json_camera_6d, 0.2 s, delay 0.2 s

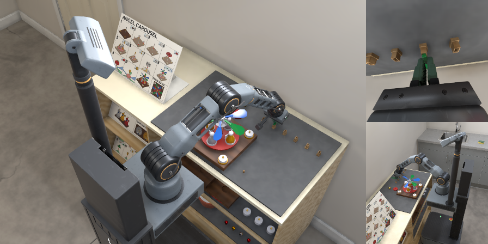R 431 -12 1805, 29 37 88, -73 -51 46, 7. Base. Camera 1421, -2 -65 -76
{"arm": {"position": [0.431, -0.012, 1.805], "rotation": [-0.614, 0.779, -0.122, -0.732, -0.506, 0.456], "gripper": 0.007}, "base": [0.000, 0.000, 0.000]}

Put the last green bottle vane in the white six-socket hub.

{"arm": {"position": [0.428, -0.031, 1.781], "rotation": [-0.614, 0.780, -0.120, -0.732, -0.506, 0.457], "gripper": 0.006}, "base": [0.000, 0.000, 0.000]}
